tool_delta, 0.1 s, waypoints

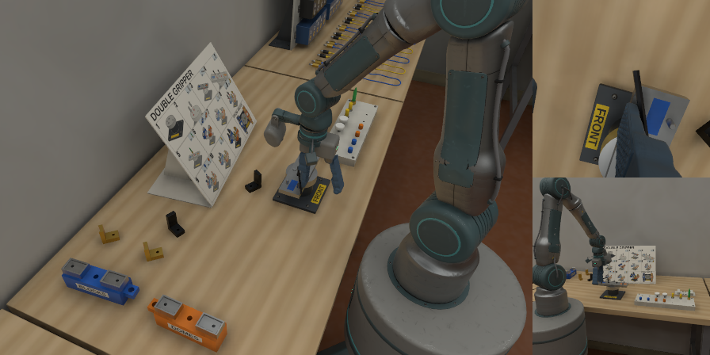R 122 724 791, 0 100 1, -92 0 40, 72. Base. Camera 1695, 2 67 74, 100 -3 0

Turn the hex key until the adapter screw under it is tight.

R506515500500501500500 B501500500
